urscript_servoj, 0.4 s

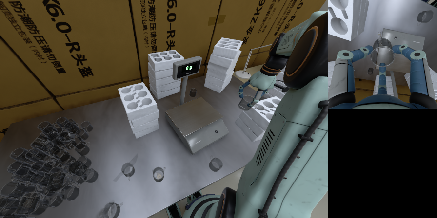R joints 53 15 90 7 69 -132, 301 -382 1096, 0 0 -100, 22 98 0, 52, tips 0 -33 146, 29 17 146, -30 18 146. Torso joints 257. Base. Head -22 47. Camera 47 180 1505, 63 -26 -73, -38 -93 0
servoj([0.9214, 0.2702, 1.5723, 0.1298, 1.2103, -2.3110])
rq_move(162)
set_thumb([0.000, -0.033, 0.146])
set_index([0.029, 0.017, 0.146])
set_middle([-0.030, 0.018, 0.146])
set_torso([0.257])
set_base([0.000, 0.000, 0.0000])
set_head([-0.3867, 0.8197])

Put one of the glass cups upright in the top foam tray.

servoj([0.9208, 0.2705, 1.5714, 0.1296, 1.2112, -2.3103])
rq_move(189)
set_thumb([0.000, -0.019, 0.142])
set_index([0.010, 0.006, 0.138])
set_middle([-0.009, 0.008, 0.138])
set_base([0.001, -0.064, -0.0014])
